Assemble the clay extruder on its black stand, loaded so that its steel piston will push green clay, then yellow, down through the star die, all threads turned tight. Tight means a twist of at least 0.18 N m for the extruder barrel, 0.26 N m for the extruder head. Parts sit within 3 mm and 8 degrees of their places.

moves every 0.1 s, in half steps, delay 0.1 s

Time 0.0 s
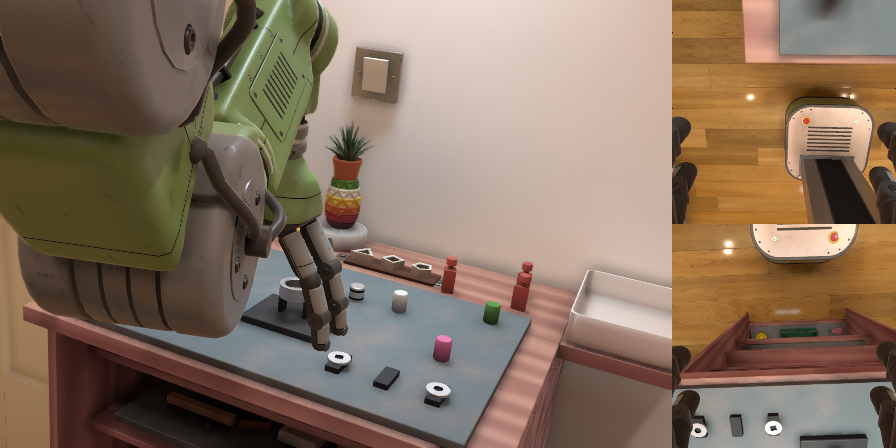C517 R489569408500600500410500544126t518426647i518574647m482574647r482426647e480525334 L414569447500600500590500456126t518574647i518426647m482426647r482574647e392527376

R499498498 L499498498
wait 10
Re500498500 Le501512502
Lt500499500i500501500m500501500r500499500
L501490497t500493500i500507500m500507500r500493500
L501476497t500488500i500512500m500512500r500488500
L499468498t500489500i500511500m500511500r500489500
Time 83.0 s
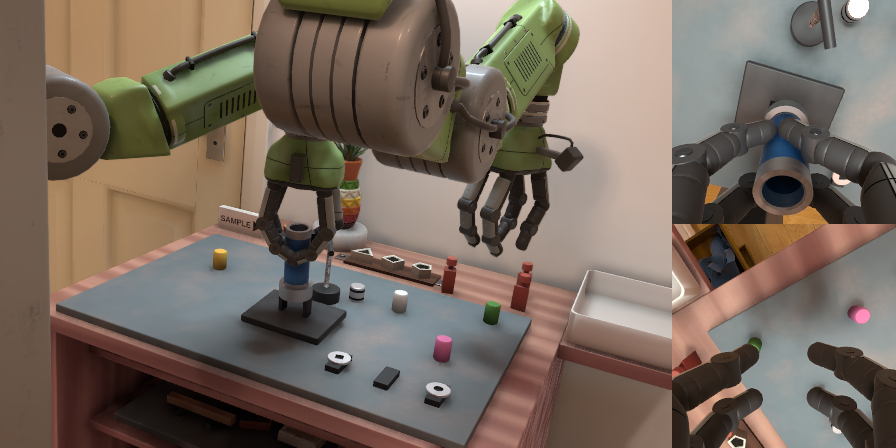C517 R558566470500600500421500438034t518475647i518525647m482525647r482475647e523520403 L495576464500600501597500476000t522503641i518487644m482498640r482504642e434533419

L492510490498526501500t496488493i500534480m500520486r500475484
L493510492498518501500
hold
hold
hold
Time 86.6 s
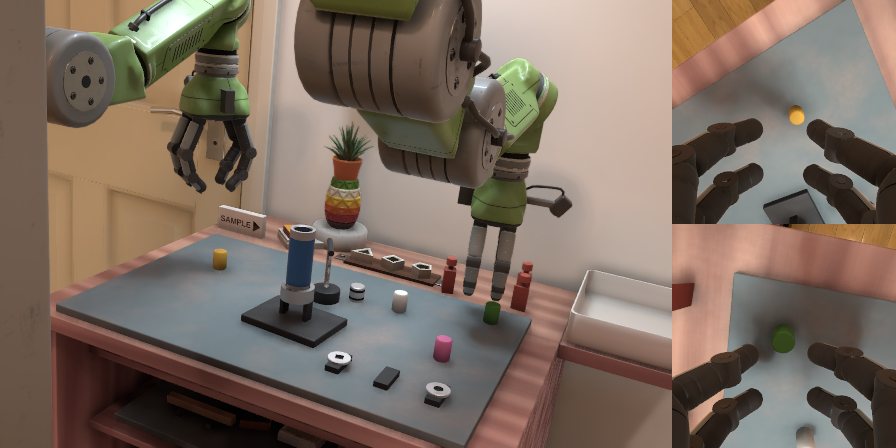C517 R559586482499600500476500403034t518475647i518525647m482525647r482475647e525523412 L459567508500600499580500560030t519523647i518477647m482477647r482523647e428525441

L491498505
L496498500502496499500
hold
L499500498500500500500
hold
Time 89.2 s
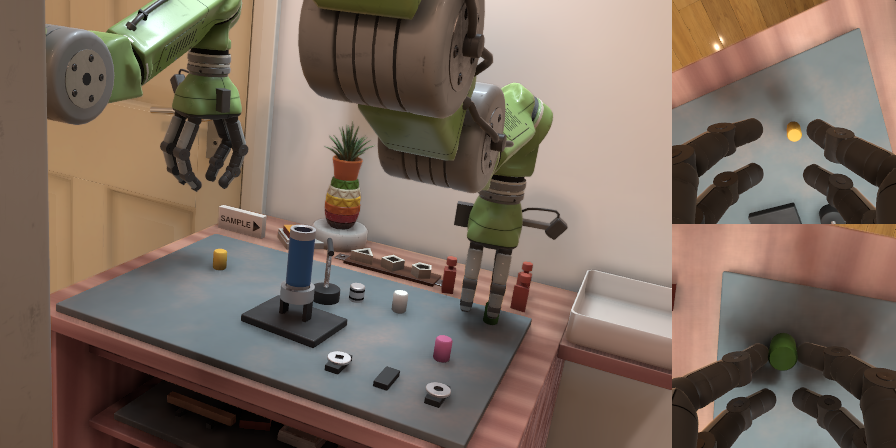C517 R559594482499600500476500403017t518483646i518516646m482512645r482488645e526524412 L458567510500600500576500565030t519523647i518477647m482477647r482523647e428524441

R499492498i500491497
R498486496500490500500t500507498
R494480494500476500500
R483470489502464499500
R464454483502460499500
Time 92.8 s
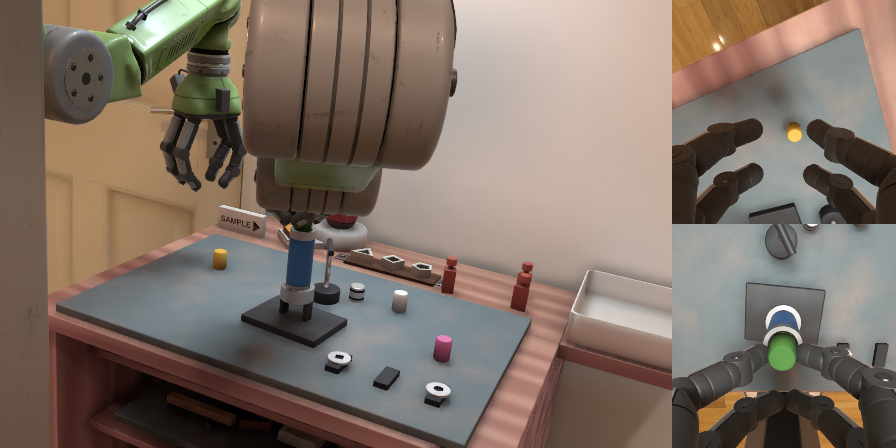C517 R494563461500600500592500460016t518483647i518515646m482507644r482492644e499527389 L457567510500600500576500565030t519523647i518477647m482477647r482523647e428524441

R501506497
R501502497i500492498
hold
hold
Rt500503499i500496499 L505508493500498500500t500502500i500498500m500498500r500502500
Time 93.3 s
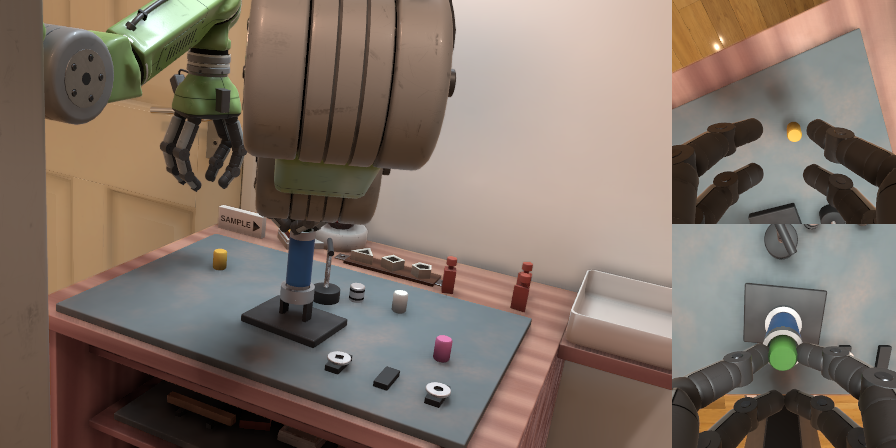C517 R494564461500600500592500460016t518484647i518516647m482507644r482492644e499528389 L458567510500600500576500565030t519523647i518477647m482477647r482523647e428524441

R501496497t500499500i500499500 L514522488500494500500
R501494497i500500499m500501500r500499500 L528546480500494500500
R501492497t500498500i500501499m500502500r500498500 L538562474500494500500
R508490498500514500500t500498500i500502499m500503500r500497500 L540568473500494500500
R521486500500528500500t500497500i500503500m500504500r500496500 L537560475502494499500
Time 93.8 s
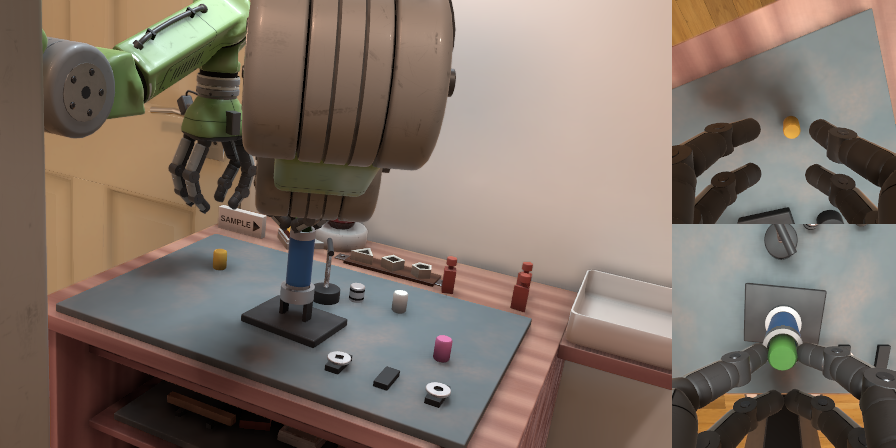C517 R495563461500600500591500459020t518481647i518517647m482508644r482491644e499527389 L464577506500600499573500569034t519525647i518475647m482475647r482525647e430530438

R548486504500536500500t500495499i500506500m500511501r500490501 L526544481502496499500
R575488507500538500500t500496500m500511502r500489502 L516526487
R593492511502538499500t500498500m500510502r500491502 L508510493500498500500
R601496513502538499500r500494502
R602498512500536500500m500503501
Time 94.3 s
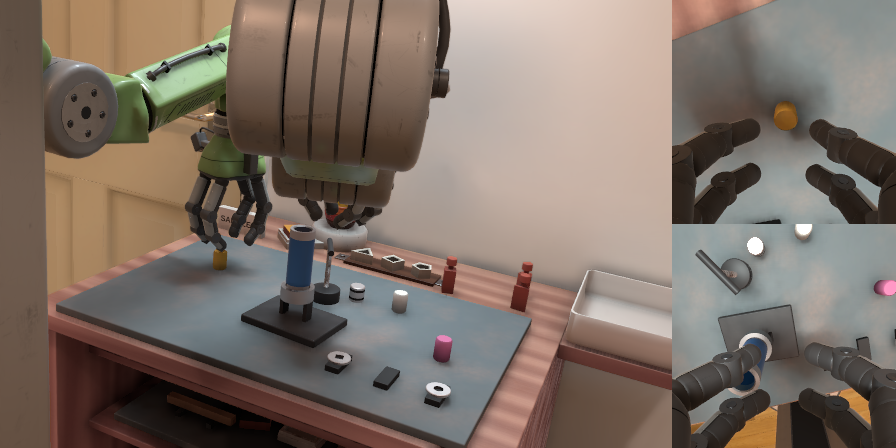C517 R511560463500600500573501432030t518477647i518523646m482520646r482480646e505524392 L469586503500600500571500571034t519525647i518475647m482475647r482525647e431532436

R603500510499536498500m500502501
R602502511501536497500
R602504511501538497500m500501500
R602506511502538499500
R600510512502536499500
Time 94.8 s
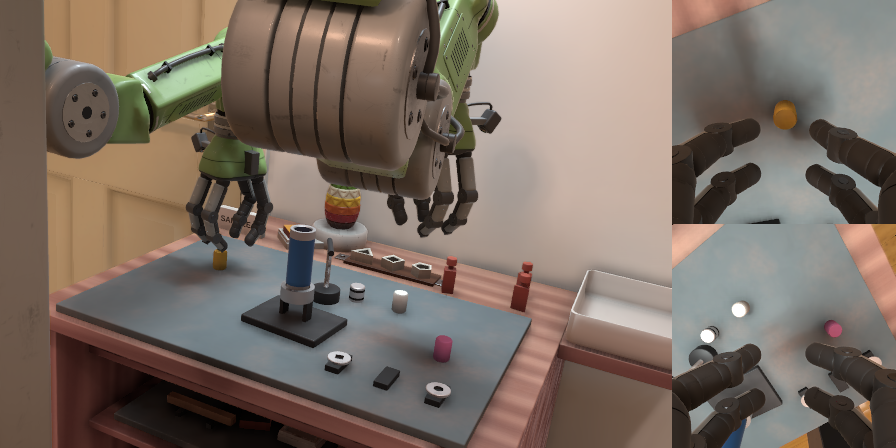C517 R539561467499600500546500411031t518477647i518523646m482523647r482477647e515522399 L469586503500600500571500571034t519525647i518475647m482475647r482525647e431532436

R587516509501536497500
R570518507501536497500
R543518504502530499500
R522514502502524499500
R506508499501514497500
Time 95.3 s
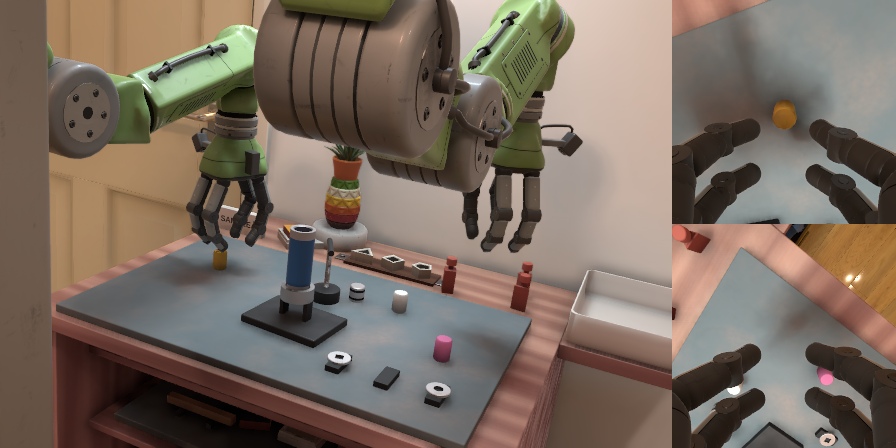C517 R557566469499600500518500402031t518477647i518523646m482523647r482477647e523522403 L469586503500600500571500571034t519525647i518475647m482475647r482525647e430532436

hold
hold
hold
L500508500
L500520500
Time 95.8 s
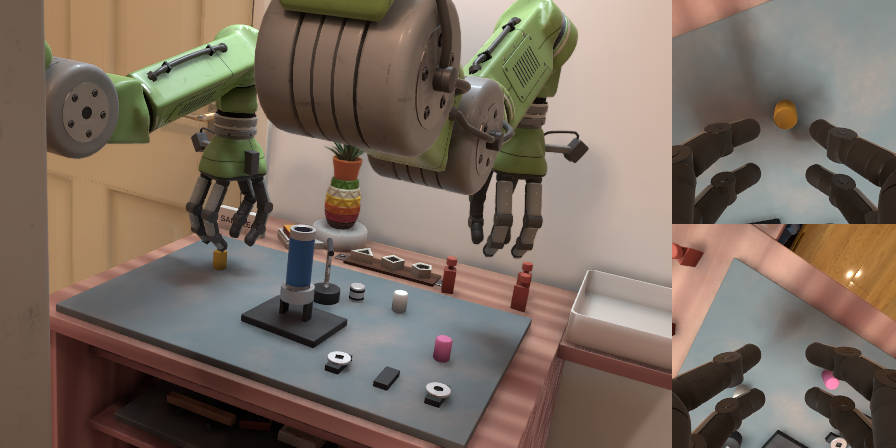C517 R558567469500600500514500401031t518477647i518523646m482523647r482477647e523522403 L469586503500600500571500571034t519525647i518475647m482475647r482525647e431532436

L499528498
L498532496
L499524498
L499514498
L499504498
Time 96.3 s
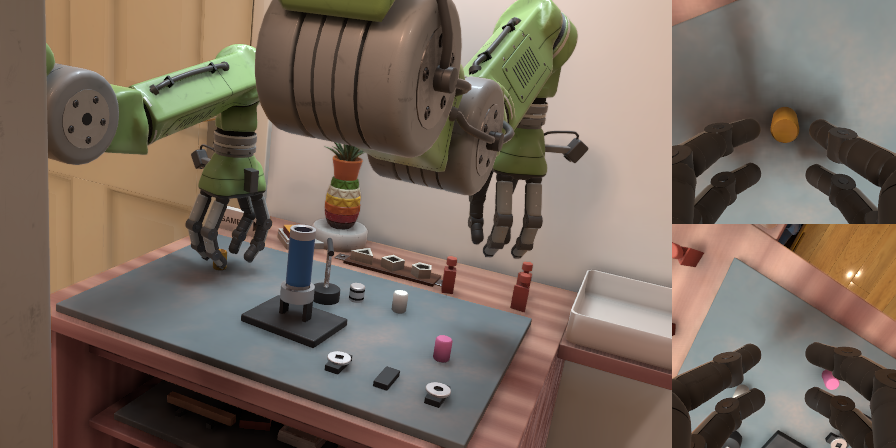C517 R558567469500600500514500401031t518477647i518523646m482523647r482477647e523522403 L469593503500600500571500571034t519525647i518475647m482475647r482525647e430534436

hold
hold
hold
Lt500494500i500506500m500506500r500494500
Lt500488500i500511500m500511500r500488500
Lt500496499i500505499m500505499r500495499
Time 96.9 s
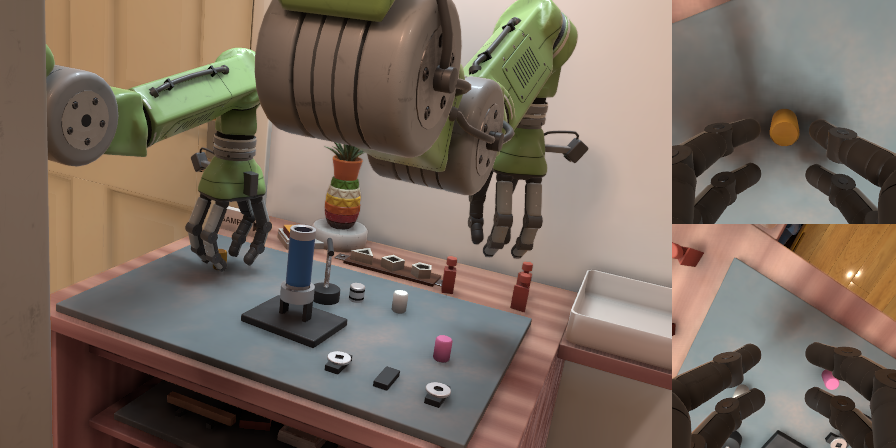C517 R558567469500600500514500401031t518477647i518523646m482523647r482477647e523522403 L469593503500600500571500571028t519522647i518478647m482478647r482522647e430534436

Lt500493498i500510497m500510497r500490497
Lt500499500i500501500m500503500r500496500
Lt500497500i500502500m500502500r500497500
Lt500494498i500507498m500504499r500495498
Li500509497m500505498
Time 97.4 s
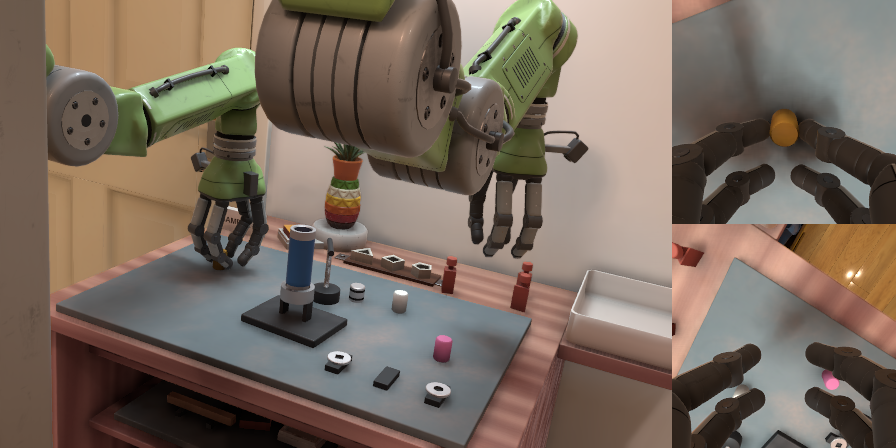C517 R558567469500600500514500401031t518477647i518523646m482523647r482477647e523522403 L469593503500600500571500571018t519517647i518483647m482486646r482513646e430534436

Lt500494498i500510497m500506498r500494498
L499494498
L500488496r500498500
L502478492
L513466482
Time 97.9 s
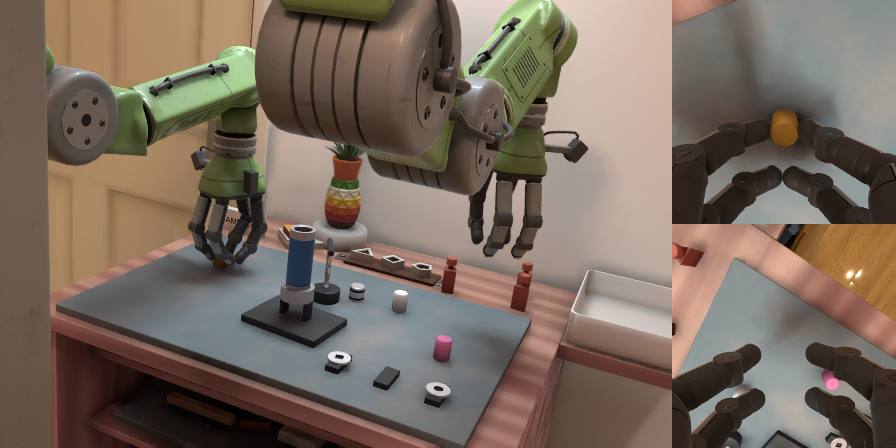C517 R558567470500600500514500401031t518477647i518523646m482523647r482477647e523522403 L469592503500600500571500571016t519516647i518484646m482492644r482507644e430533436

L525450466
L536438449
L544432439
L546430434500500500500
L548432433
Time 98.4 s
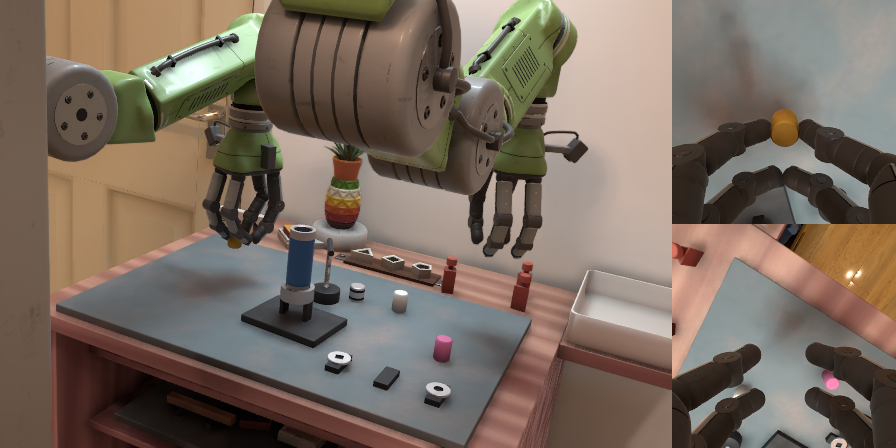C517 R558567469500600500514500401031t518477647i518523646m482523647r482477647e523522403 L478578492500600501571500571016t519516647i518484646m482492644r482507644e432530430

L548434433
L549436432
L551440431
L552442428
L548452430
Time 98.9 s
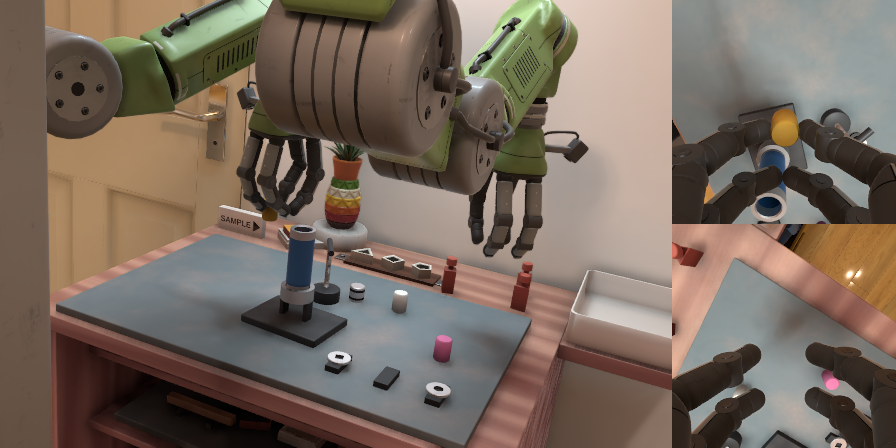C517 R558567469500600500514500401031t518477647i518523646m482523647r482477647e523522403 L491561474500600501571499571016t519516647i518484646m482492644r482507644e436521424

L545466437
L532488450
L519504472
L505512488
hold
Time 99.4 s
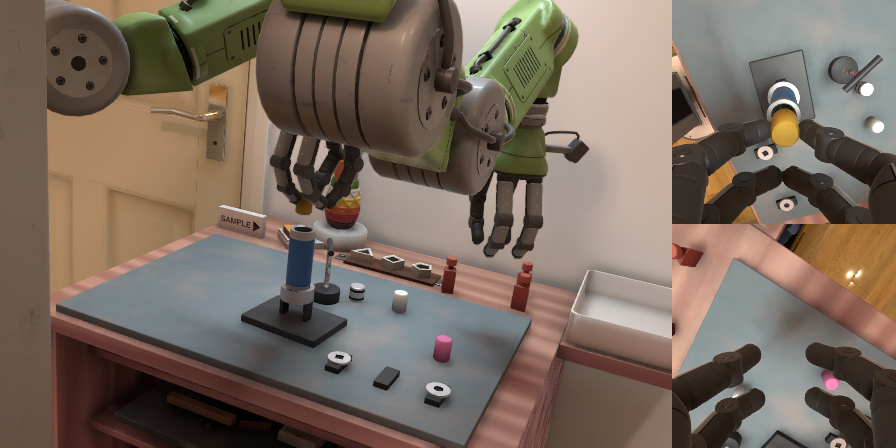C517 R558567469500600500514500401031t518477647i518523646m482523647r482477647e523522403 L500557462500600500571500571016t519516647i518484646m482492644r482507644e439518421

hold
hold
hold
L499506498
L499512498
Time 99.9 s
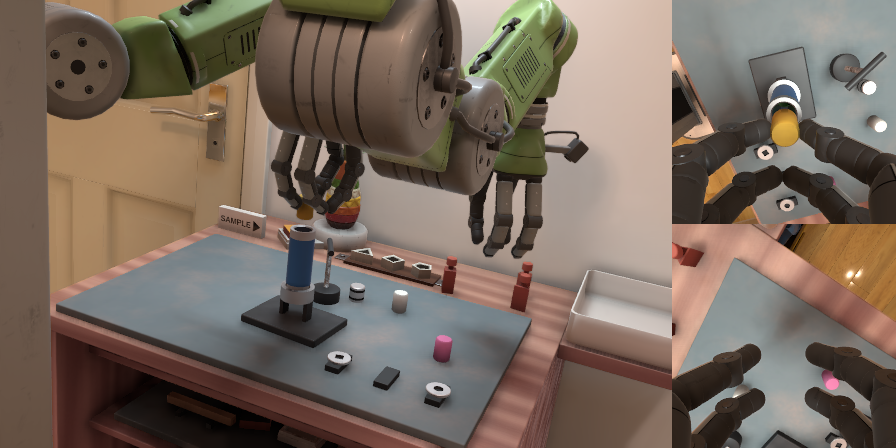C517 R558567469500600500514500401031t518477647i518523646m482523647r482477647e523522403 L500558462500600500570500571016t519516647i518484646m482492644r482507644e438519421

L497512499
L497510499
R497498499 L496508497
L496508497
L496510497
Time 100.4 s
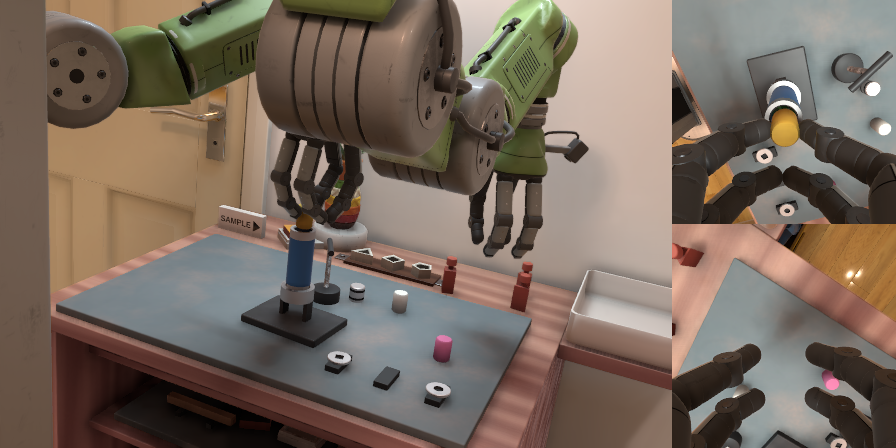C517 R558567470500600500514500401031t518477647i518523646m482523647r482477647e523522403 L499561462500600500571500571016t519516647i518484646m482492644r482507644e438521420

L499512498
L499512498
L499512498
L497506499
hold
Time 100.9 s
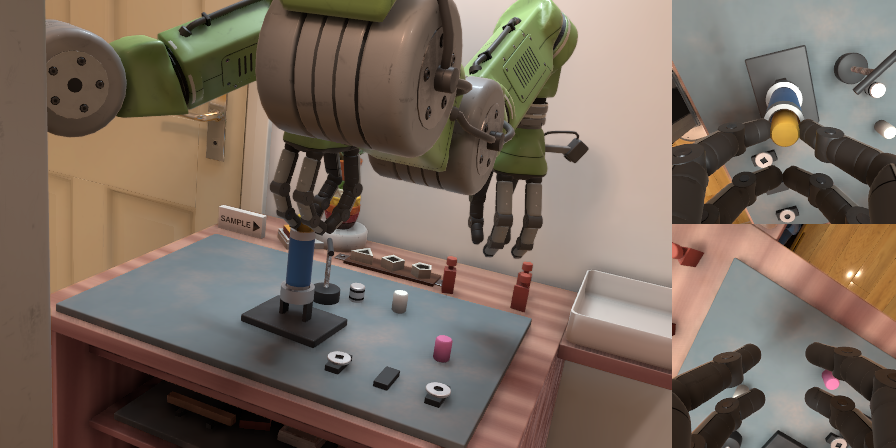C517 R558567470500600500514500401031t518477647i518523646m482523647r482477647e523522403 L500564462500600500571500571016t519516647i518484646m482492644r482507644e438522420

hold
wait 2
R497498499500546500500t500498500i500502500m500502500r500497500 Lt500497499i500504499
R497498499500592500500 L497496499t500501500i500501500
R497498499500614500500 L497494499i500499500m500499500r500501500
R498498496500614500500 L497492499t500502500i500498500m500498500r500502500
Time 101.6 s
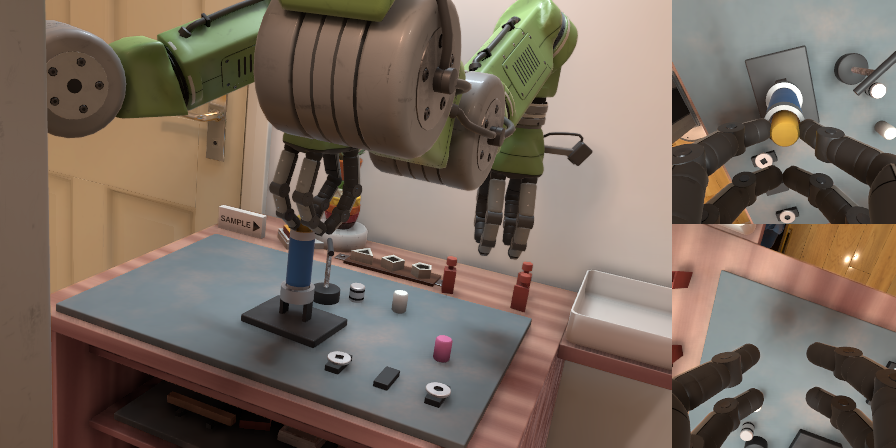C517 R558567470500600500472500404034t518475647i518525646m482525647r482475647e522520402 L499564462500600500571500571018t519517647i518483647m482492644r482507644e438522420

R498498496500614500500 L489490501t500502500i500498500m500497500r500503500
R499498498500614500500e500490500 L474486507t500503499i500497499m500496500r500504500
R497498499500616500500 L448484517t500505500i500495500m500490502r500511502
R497498499500616500500 L422488529m500490502r500511502
R496498497500614500500 L404492537t500502500m500491502r500510502
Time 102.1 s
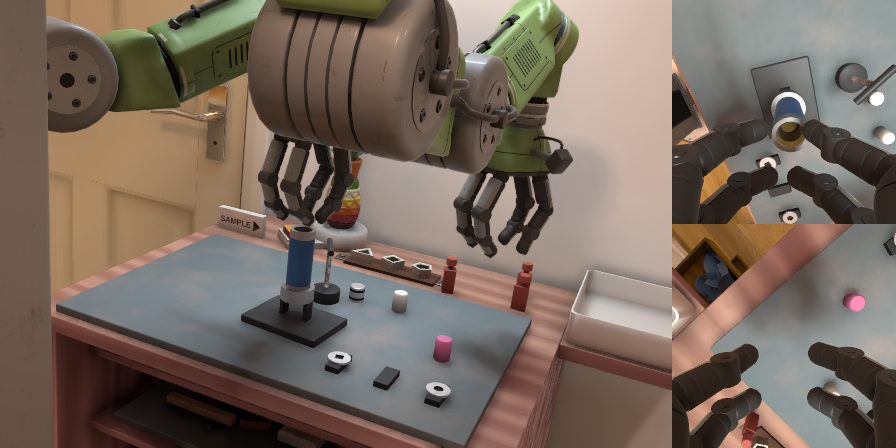C517 R558567469500600500403500475035t518475647i518525646m482525647r482475647e522516402 L492561465500600500570500571027t519522646i518479646m482485645r482514645e432521419

R496498497500614500500 L398494538m500494501r500506501
R497498499500614500500 L396496539
R497500499500610500500 L398498538r500502501
R496502500500584500500 L398500538
R489506504500554500500 L399500537
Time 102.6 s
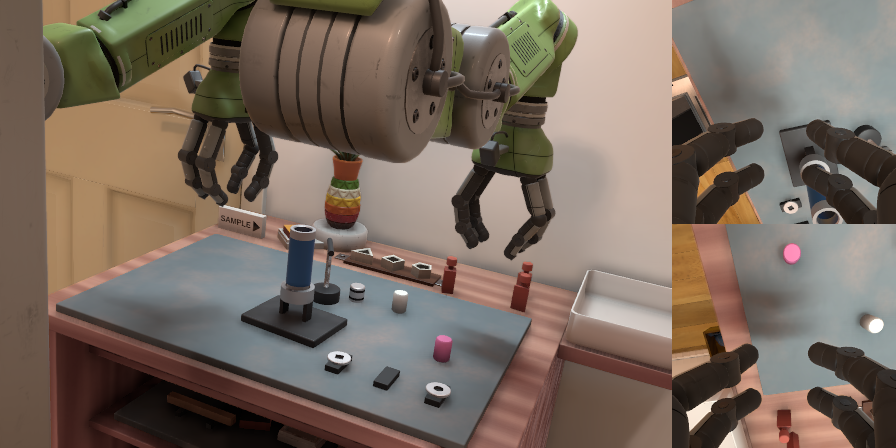C517 R557567470500600500427500568035t518475647i518525646m482525647r482475647e522511401 L466560475501600500571499571029t519523646i518477647m482477646r482523646e421523417

R476512511502540499500 L409500534
R461520517502536499500 L422500529
R449528523500536500500 L444500519
R441532530500536500500 L466500512
R438532532500536500500 L484500504
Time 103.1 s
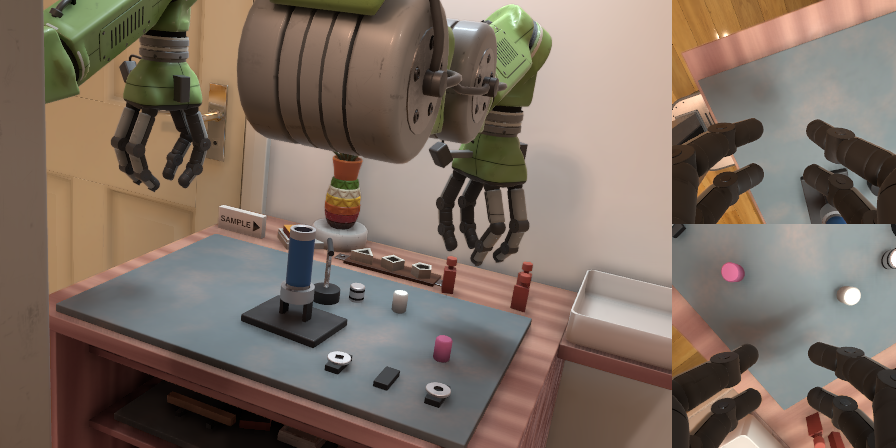C517 R549572474500600500456500590035t518475647i518525646m482525647r482475647e518512404 L446560483501600500570500571029t519523646i518477647m482477646r482523647e417524416

R437534530500536500500
R437534530500536500500
R437532530503536501500
R438532529503536501500
R442528527503536501500
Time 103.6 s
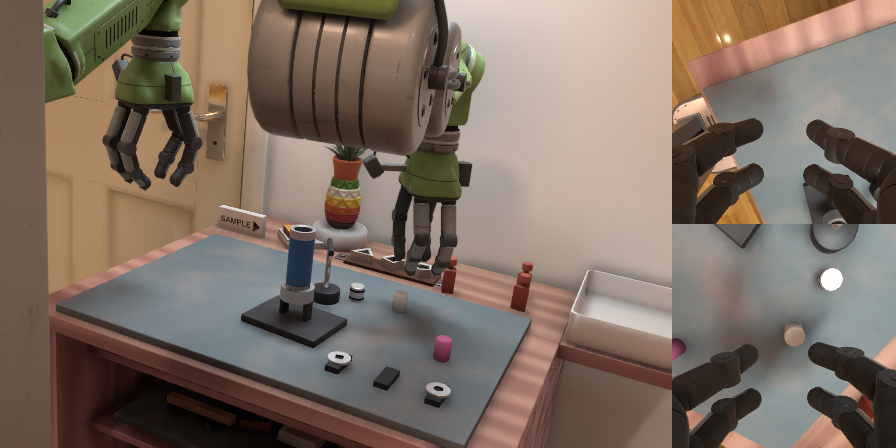C517 R532581483500600500488500599035t518475647i518525646m482525647r482475647e512512409 L445560483500600500571500571029t519523646i518477647m482477646r482523647e417524416

R451524522500536500500e484506520
R460520515500536500500e486506517
R473514508500530500500e493506508 Le498478496
R484506504503524501500
R493500499503514501500
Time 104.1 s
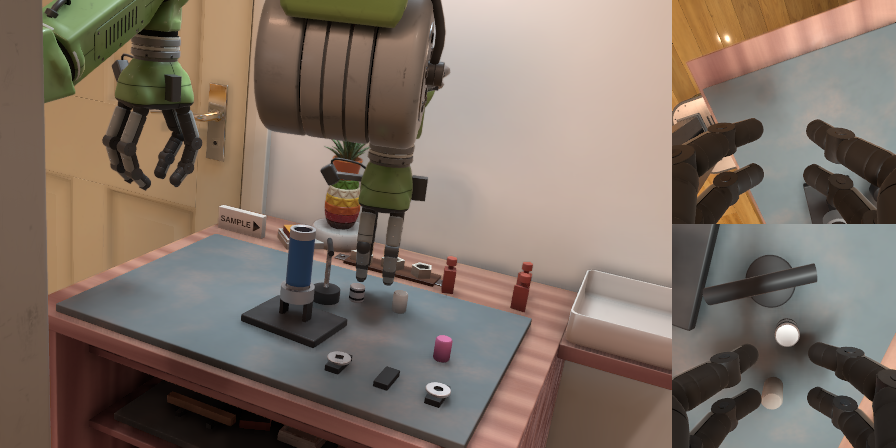C517 R522587488500600499518501598035t518475647i518525646m482525647r482475647e509513412 L445560484500600500570500571029t519523646i518477647m482477646r482523647e417521415

R497502495
hold
hold
R500508500
R502518499
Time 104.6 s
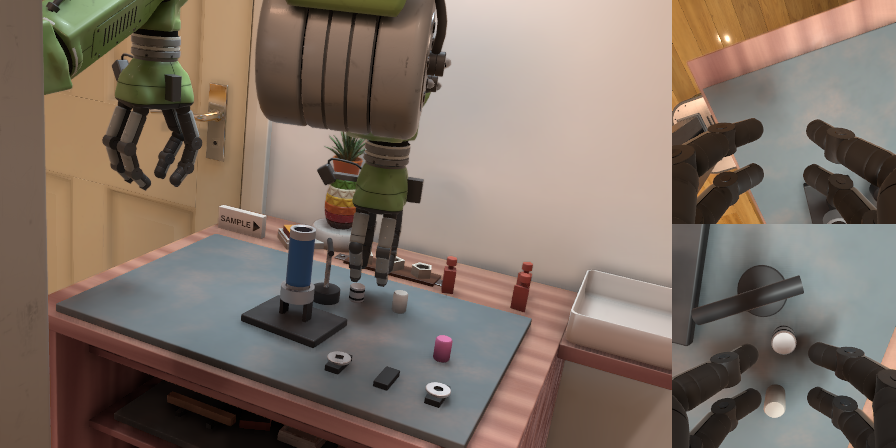C517 R521588488500600500522500598035t518475647i518525646m482525647r482475647e509514412 L445560483500600500571500571029t519523646i518477647m482477646r482523647e417521415

R501528497
R501530497
R501524497
R499514498
R499506498
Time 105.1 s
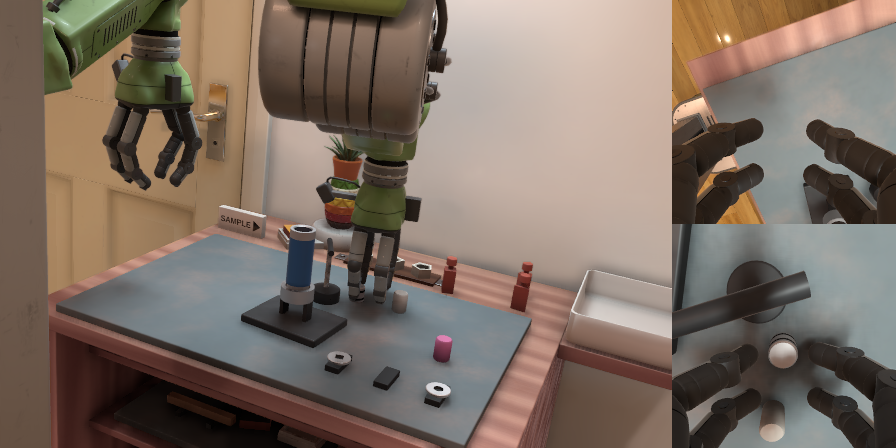C517 R521594488500600500522500598035t518475647i518525646m482525647r482475647e509515413 L445560483500600500571500571029t519523646i518477647m482477646r482523647e417521415

hold
hold
Rt500503500i500497500m500497500r500503500
Rt500509500i500492500m500492500r500508500
Rt500512500i500488500m500488500r500512500
Rt500503499i500496499m500496499r500504499
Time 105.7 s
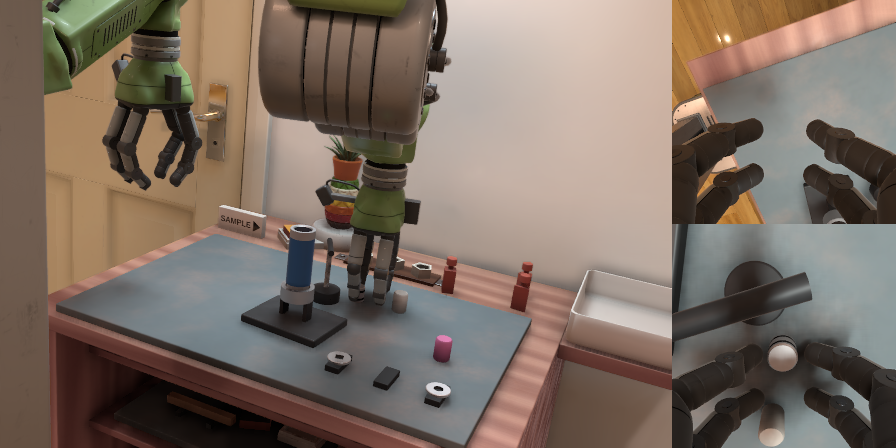C517 R521595488500600500522500598021t518482647i518519647m482519647r482481647e509516413 L445560483500600500571500571029t519523646i518477647m482477646r482523647e417521415

Rt500506498i500491497m500490497r500510497
Rt500507497i500490496m500491496r500509496
hold
R501494497
R501492497m500498500r500502500
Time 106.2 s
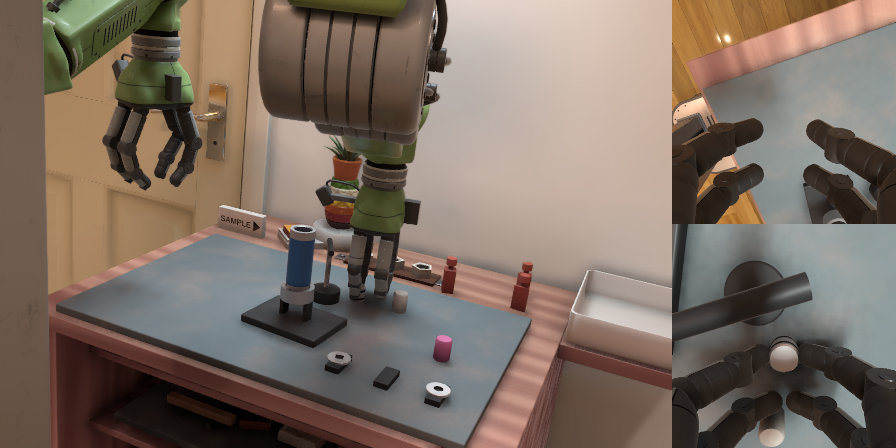C517 R521595488500600500522500598017t518484646i518517646m482508643r482492643e509516413 L445560483500600500571500571029t519523646i518477647m482477646r482523647e417521415

R501488497
R498482496
R500470496
R500458491500498500500
R500446484500484500500
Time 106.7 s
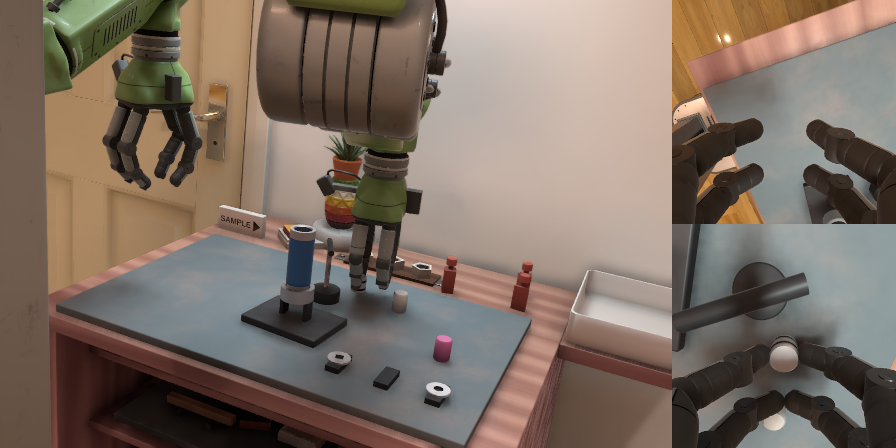C517 R521589487500600500521500598017t518484646i518517646m482507643r482492643e509514412 L445560483500600500571500571029t519523646i518477647m482477646r482523647e417521415

R499438478500468500500
R495434471498460501500
R491436464498460501500
R486440462500460500500
R480444459500460500500
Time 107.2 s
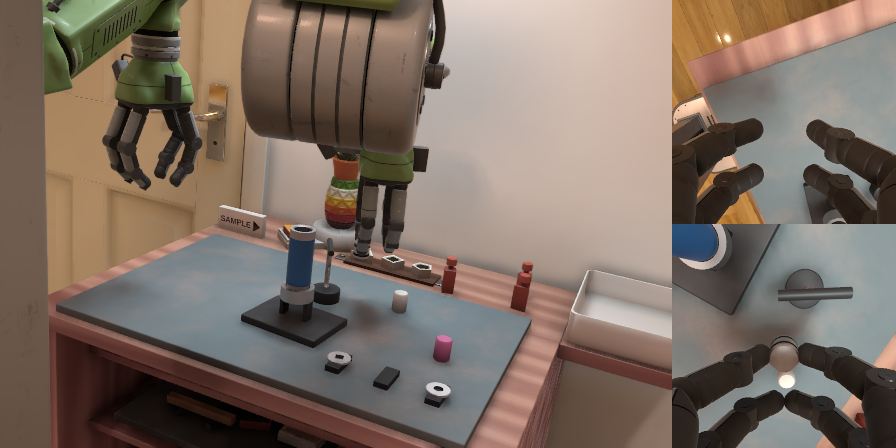C517 R520573480500600501489499599017t518484646i518517646m482507643r482492643e507512403 L445560483500600500571500571029t519523646i518477647m482477646r482523647e417521415

R473446460498460501500
R467448461497458499500
R457452464497458499500
R450456466498460501500e483498477
R446466472498460501500e484504484
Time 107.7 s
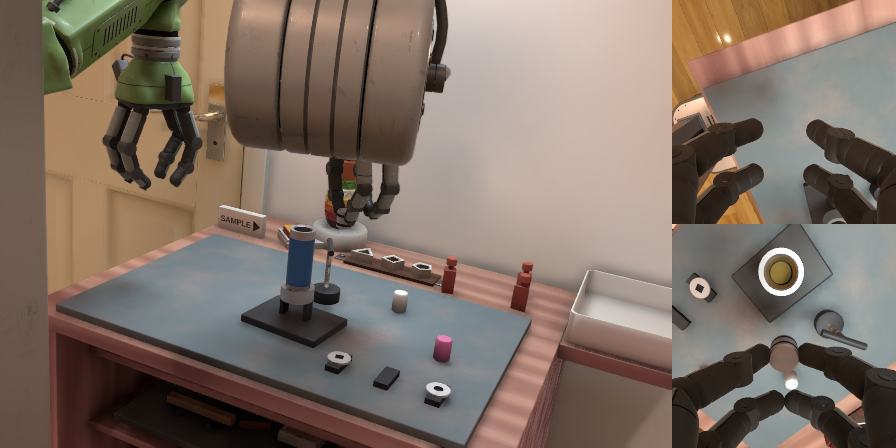C517 R510560471500600501454499589017t518484646i518517646m482507643r482492643e503510394 L445560483500600500571500571029t519523646i518477647m482477646r482523647e417521416

R447476481498460501500e485508493
R451488490498458501500e487510500 Le501500502
R460500494498460501500
R474508498498466501500
R488508500500474500500
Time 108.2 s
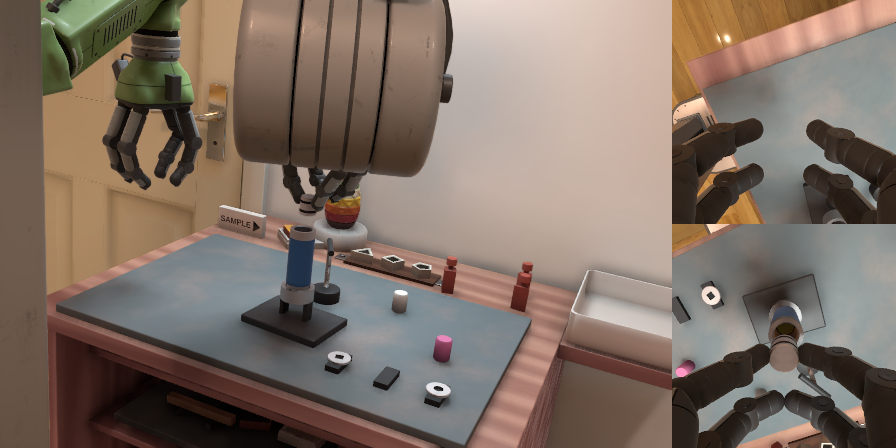C517 R499558468500600500427500568017t518484646i518517646m482507643r482492643e500512393 L445560483500600500571500571029t519523646i518477647m482477646r482523647e417522416

R497504499500486500500
hold
hold
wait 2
R500506496
R500512496
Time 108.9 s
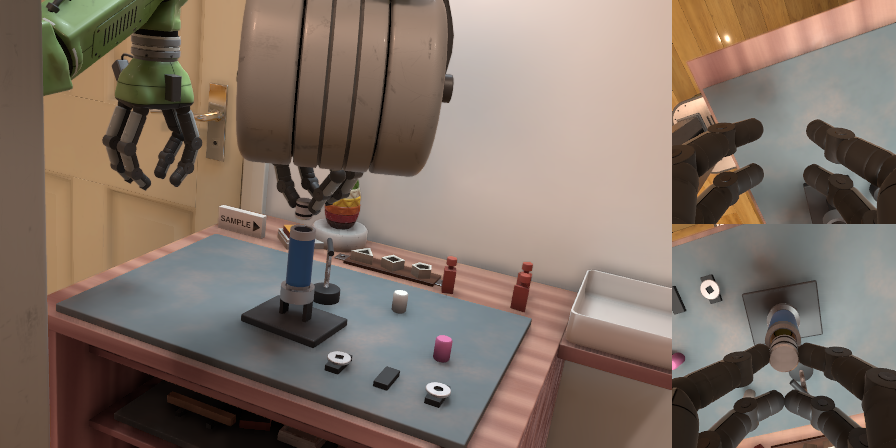C517 R499559469500600500422500563017t518484646i518517646m482507643r482492643e500513393 L445560483500600500571500571029t519523646i518477647m482477646r482523647e417522416

R500514496
R501510497
R501508497
R501508497
R501510497
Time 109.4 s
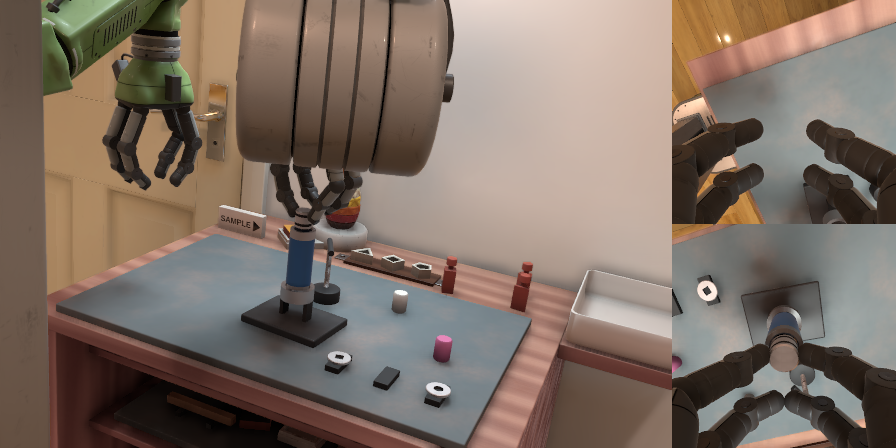C517 R499562468500600500423500563017t518484646i518517646m482507643r482492643e500515393 L445560483500600500571500571029t519523646i518477647m482477646r482523647e417522416

R499510498
R499508498
hold
hold
hold
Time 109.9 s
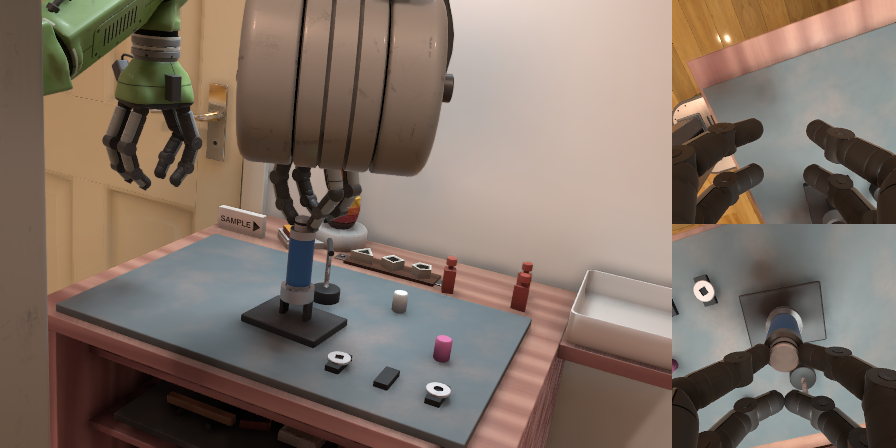C517 R499564468500600500423500563017t518484646i518517646m482507643r482492643e500516393 L445560483500600500571500571029t519523646i518477647m482477646r482523647e417522416

R501496497t500503499i500495499
R501494497t500499500i500499500
R501494497i500501500m500501500r500499500
R499494498t500498500i500502500m500502500r500498500
R499492498t500498500i500503500m500503500r500497500
